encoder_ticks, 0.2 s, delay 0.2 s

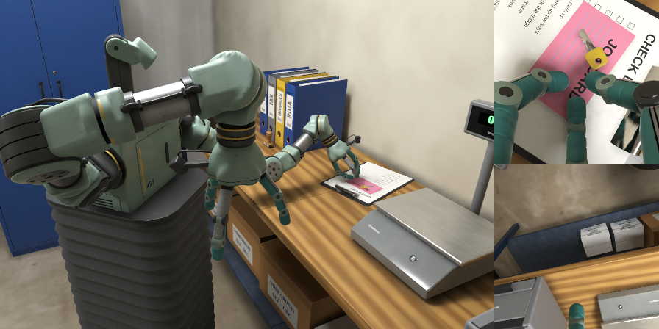R joints 141 44 -118 90 -100 125 86, 459 -300 364, 0 0 -100, 0 100 0, 142, tips 0 -82 147, 71 41 147, -71 41 147. L joints 48 23 49 73 149 117 -150, 587 599 46, 63 0 -78, 39 -87 31, 18, tips 0 17 147, 15 -8 146, -15 -9 147. Torso joints 406. Camera 667 -812 737, -31 85 -43, 94 34 -1
3647,2553,701,3069,915,3465,3026,142,0,-82,147,71,41,147,-71,41,147,2595,2304,2602,2873,3740,3376,338,18,0,17,147,15,-8,146,-15,-9,147,406

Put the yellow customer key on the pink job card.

3646,2553,701,3069,915,3464,3026,142,0,-82,147,71,41,147,-71,41,147,2585,2333,2583,2987,3764,3500,316,18,0,17,146,15,-8,146,-14,-8,146,406
